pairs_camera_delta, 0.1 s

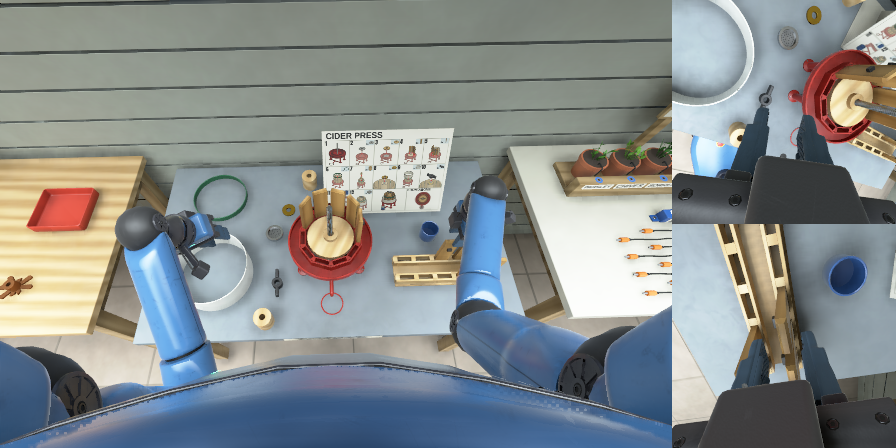R 345 36 934, 0 48 88, -3 -88 48, 34. L -275 31 759, 20 10 97, 89 -43 -14, 30. Base. Camera 1029, 0 -48 -88

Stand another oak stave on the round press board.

R: position x=-1 y=+9 z=+16 | base forward=+0 left=+0 turn_left=+0.0
